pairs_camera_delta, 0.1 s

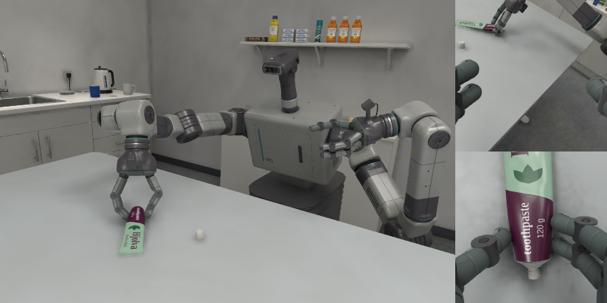R -218 145 784, 2 100 -9, -99 1 -17, 33, tips 0 -26 145, 12 25 147, -12 25 147. L 237 -32 831, -97 20 12, -1 -54 84, 93, tips 0 58 146, 12 -52 147, -12 -52 147. Camera 395, 4 -96 -28

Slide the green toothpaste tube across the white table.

R: position x=-1 y=+3 z=+1 rotation rx=+0.0 ry=+0.0 rz=-0.1 grip=+1 thumb thumb_x=+0 thumb_y=+0 thumb_z=+1 index index_x=+0 index_y=-1 index_z=+0 middle middle_x=+0 middle_y=-1 middle_z=+0 | L: position x=-41 y=+17 z=-17 rotation rx=+9.5 ry=-1.6 rz=-7.4 grip=-15 thumb thumb_x=+0 thumb_y=-7 thumb_z=+0 index index_x=+0 index_y=+11 index_z=+0 middle middle_x=+0 middle_y=+11 middle_z=+0
